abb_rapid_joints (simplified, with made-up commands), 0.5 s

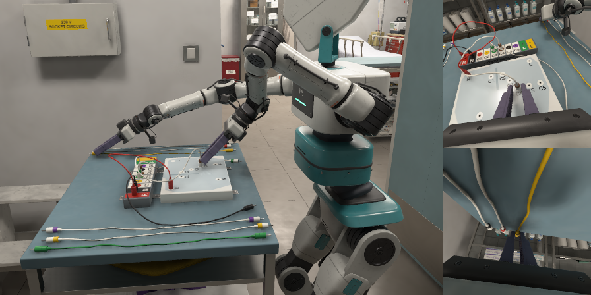R joints 81 28 -96 41 -123 24 42, 838 -332 25, 85 -4 -53, 5 100 0, 13. L joints 125 -10 -118 111 -110 66 -58, 443 -83 62, 67 -7 -74, -13 -99 -2, 23. Torso joints 332. Base. Camera 530 1158 523, -11 -94 -32, -99 12 -2
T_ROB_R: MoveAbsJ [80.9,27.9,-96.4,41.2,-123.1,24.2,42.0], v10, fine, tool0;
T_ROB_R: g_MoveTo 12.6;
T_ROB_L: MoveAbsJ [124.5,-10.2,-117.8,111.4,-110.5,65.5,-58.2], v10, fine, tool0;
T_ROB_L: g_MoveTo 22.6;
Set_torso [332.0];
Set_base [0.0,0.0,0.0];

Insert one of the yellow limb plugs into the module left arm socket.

T_ROB_R: MoveAbsJ [93.2,33.5,-102.0,53.6,-117.3,32.6,10.2], v200, fine, tool0;
T_ROB_R: g_MoveTo 0.0;
T_ROB_L: MoveAbsJ [135.9,2.5,-103.6,116.4,-90.8,71.5,-74.9], v300, fine, tool0;
Set_base [-0.1,0.0,0.0];
